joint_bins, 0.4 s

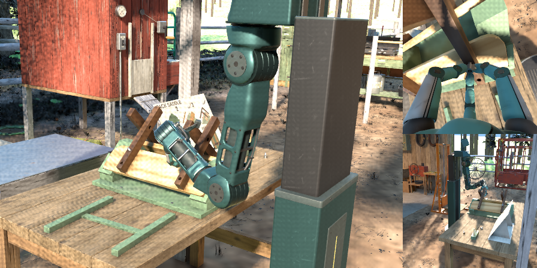R joints 9 3 118 -56 -67 -149, 444 -226 153, 13 -61 -78, -59 59 -55, 12, tips 0 -15 151, 13 7 151, -11 6 151. Torso joints 673. Base. Camera -494 1002 641, 56 -79 -25, -81 -59 4

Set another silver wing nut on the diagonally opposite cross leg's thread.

129 129 126 128 129 128 0 128 127 129 129 128 129 127 128 129 128 128 128 128
